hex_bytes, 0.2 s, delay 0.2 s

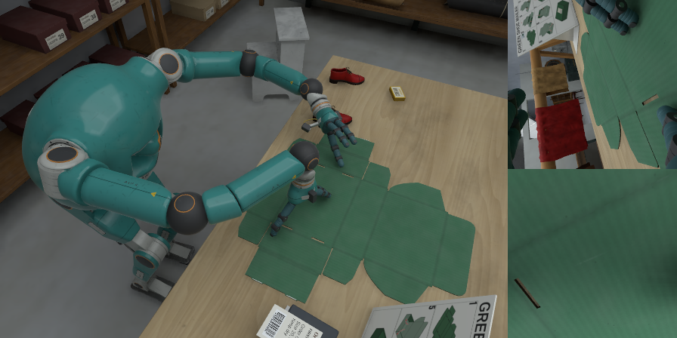R 119 877 595, 4 100 -4, 76 -1 65, 126, tips 0 -102 126, 12 104 127, -12 103 128. L 253 787 751, 35 29 -89, 4 94 33, 126, tips 0 75 146, 12 -74 147, -12 -74 147. Base. Camera 1674, -1 75 66, 100 1 0

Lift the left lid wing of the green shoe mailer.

8637957F58008008000008008008008008008008007F380F800800800800800800000800800800800800800800800800800800800
